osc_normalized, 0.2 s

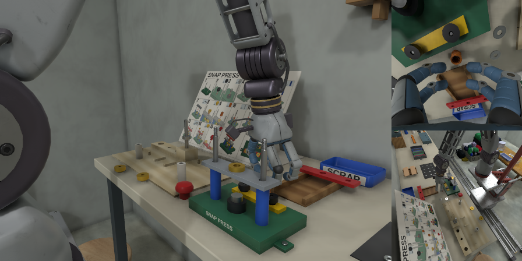R 788 40 866, 14 -6 -99, 38 93 0, 33, tips 19 -25 131, 18 25 131, -18 25 131, -18 -25 130. Camera 325 -316 1104, 57 79 -22, 81 -59 -2

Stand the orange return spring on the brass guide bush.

[-0.001, -0.002, -0.090, 0.000, 0.000, 0.000, 0.47, 0.000, 0.000, 0.000, 0.000, 0.000, 0.000, 0.000, 0.000, 0.000, 0.000, 0.000, 0.000]
